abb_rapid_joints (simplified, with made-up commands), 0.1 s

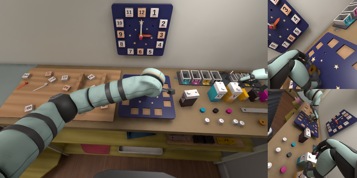R joints 74 98 -80 92 158 -66 -55, 467 -413 154, 0 0 -100, 41 91 0, 13, tips 14 22 91, 15 57 91, 5 37 62. L joints 65 16 -57 96 62 -123 121, 505 -38 69, 1 0 -100, -100 -10 -1, 11, tips 14 -23 90, 15 -55 92, 5 -38 53. Torso joints 225. Base. Head 3 44. Camera 151 2 541, 61 4 -79, 5 -100 -1
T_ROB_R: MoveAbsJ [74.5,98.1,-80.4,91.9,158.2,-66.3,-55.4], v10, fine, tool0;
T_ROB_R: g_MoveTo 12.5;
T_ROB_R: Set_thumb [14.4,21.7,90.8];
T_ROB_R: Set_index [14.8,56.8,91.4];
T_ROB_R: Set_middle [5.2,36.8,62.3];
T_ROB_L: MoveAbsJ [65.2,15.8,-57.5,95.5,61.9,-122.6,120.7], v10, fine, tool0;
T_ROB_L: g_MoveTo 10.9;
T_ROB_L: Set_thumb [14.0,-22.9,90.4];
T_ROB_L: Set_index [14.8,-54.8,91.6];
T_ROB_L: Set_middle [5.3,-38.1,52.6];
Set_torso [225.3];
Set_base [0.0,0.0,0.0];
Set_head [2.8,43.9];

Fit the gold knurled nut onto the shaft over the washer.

T_ROB_R: g_MoveTo 12.7;
T_ROB_R: Set_thumb [14.6,21.2,90.6];
T_ROB_R: Set_index [14.8,56.6,91.9];
T_ROB_R: Set_middle [5.2,36.8,62.4];
T_ROB_L: MoveAbsJ [64.7,15.8,-58.0,95.2,61.0,-121.6,120.4], v40, fine, tool0;
T_ROB_L: g_MoveTo 0.0;
T_ROB_L: Set_thumb [13.9,-27.9,88.3];
T_ROB_L: Set_index [15.9,-47.8,88.4];
T_ROB_L: Set_middle [5.3,-37.6,53.2];
Set_base [0.0,0.1,0.0];
Set_head [2.9,43.9];
